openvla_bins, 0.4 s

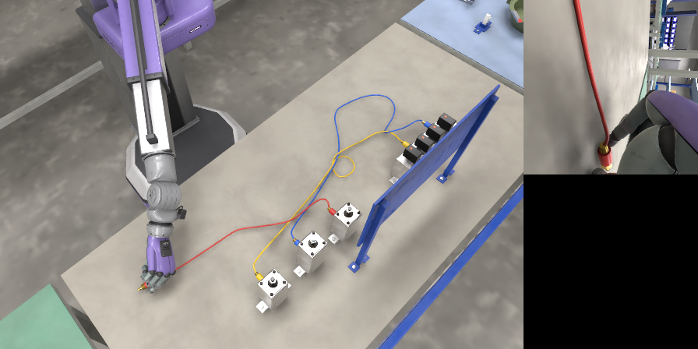R -287 274 1069, -59 71 38, 56 70 -44, 11, tips 14 26 122, 15 69 123, 7 36 86, -9 31 78, -19 32 70. Base. Camera 1053, -4 -52 -85

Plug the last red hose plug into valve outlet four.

128 128 128 128 128 128 4 127 133 128 129 123 127 128 128 128 128 128 128 128 128 128 128 128 128
